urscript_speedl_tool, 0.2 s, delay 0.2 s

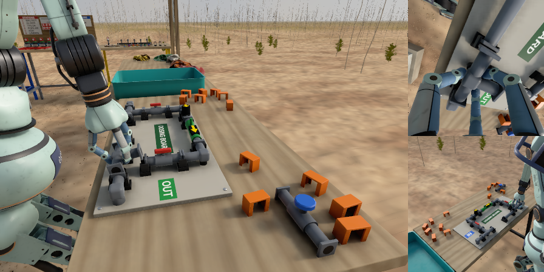R -213 310 529, 15 99 7, 96 -17 21, 31, tips 0 -29 146, 18 9 146, -19 10 145. Base. Camera 1197, 0 43 90, 100 1 0

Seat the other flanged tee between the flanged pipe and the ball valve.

speedl(in_tool([-0.002, 0.004, 0.033, 0.19, -0.04, 0.02]), a=5)
rq_move(226)
set_thumb([0.000, 0.000, 0.000])
set_index([0.000, 0.000, 0.000])
set_middle([0.000, 0.000, 0.000])
set_base([0.000, 0.000, 0.00])
